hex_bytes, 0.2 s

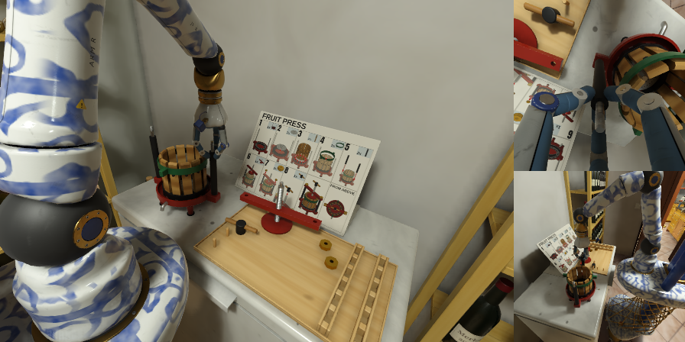R -111 308 624, 0 100 1, -80 -1 60, 14, tips 0 -14 145, 12 8 146, -14 7 146. Base. Camera 514, 3 50 87, 100 -5 0

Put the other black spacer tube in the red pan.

8008027F2800800800E7F80079782888A83984176E86184E800800800
